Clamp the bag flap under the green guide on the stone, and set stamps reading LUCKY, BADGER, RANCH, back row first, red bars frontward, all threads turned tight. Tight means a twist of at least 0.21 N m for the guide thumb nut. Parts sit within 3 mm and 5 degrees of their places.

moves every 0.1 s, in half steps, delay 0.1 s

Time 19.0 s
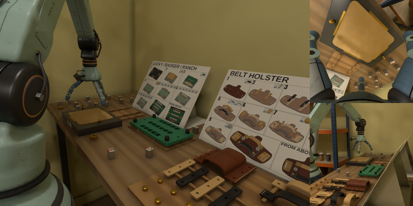C515 R432551462497600502430496571142t500400635i586550635m414550635e441438391

R540496485500502500500
R568496475500504500500t500513508i490494508m512493509
R591498466499504498500t500510506i491495507m512493506
R607500461499504498500t500508503i491495504m512493503
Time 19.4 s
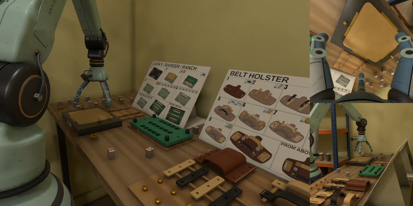C515 R440550459497600502431496572142t500412643i577545642m423545643e444436388

R613500458499506498500t500507502i490494503m510494502
R615500457499506498500t500506500i490494501m511493500
R615500457499506498500t500505500i489494500m510494500
R615500457499506498500t500505500i490494500m510494500
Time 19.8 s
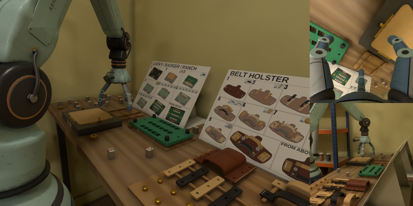C515 R468551449497600502434497575132t500423647i564537647m439535647e453434382

R616500456497504497500t500510500i490494500m510494500
R615500457497504497500t500510500i490494500m504498500
R613502458500506497500t500510500i496498500m504498500
R606510462500506497500t500508500i496498500m503498500
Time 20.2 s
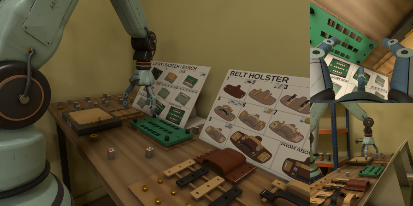C515 R493550439498600502437498578108t500434647i552530647m449530647e461435379

R591520466497504497500t500508500i497498500
R554530481t500499500i498499500m502499500
R519536495t500499500i495497500m505497500
R503524500t500503500i499499500m501500500
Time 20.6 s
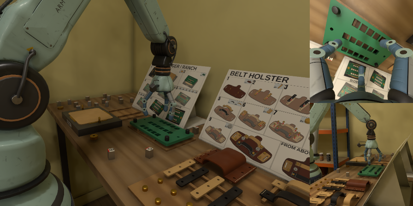C515 R509555433499600501439499579100t500439647i549528647m451528647e469438379

Rt500506500i499500500
Ri496498500m503498500
Ri500501500m499500500
hold
Ri502501500
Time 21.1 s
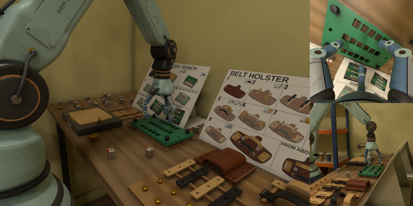C515 R509557433500600501439499579092t500444647i546527647m454527647e470439380

Rm499501500
hold
R500504500
R498520501500502500500
R498538504
R500544503
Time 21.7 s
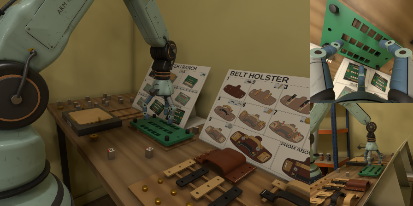C515 R509559434500600501439499580094t500444647i547527647m452528647e470440381

R500540503
R500534500
R499528498
R500516500
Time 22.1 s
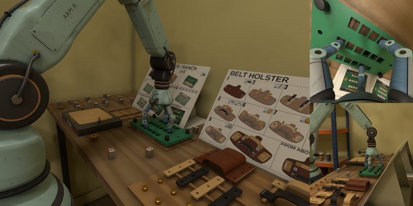C515 R509568434500600501440499580094t500444647i547527647m452528647e473444385

R500504500
R500500500
Rt500506500i495497500m505497500
Rt500504500
Rt500513499i484491498m516491498
Rt500521497i474485495m526485495
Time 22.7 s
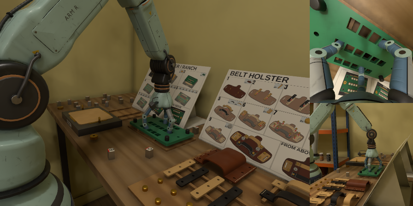C515 R509570434500600501440499580090t500447647i545526646m454526646e474445386

Rt500524496i470483493m530483493
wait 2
R500480500
R496456501
R478428508
R456416516
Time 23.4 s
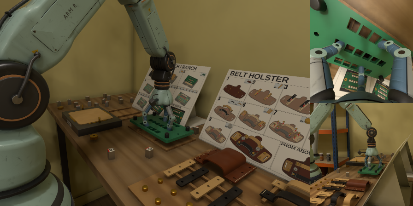C515 R509566434500600501440499580088t500448646i545526646m455526646e472443384

R424434527
R397466536
R383486540
R380496540
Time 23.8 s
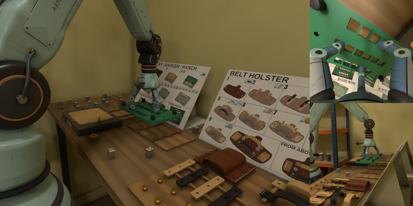C515 R496553438500600501440499580088t500448646i545526646m455526646e462436380

R383498540
R383500540
R380500540
R383500540
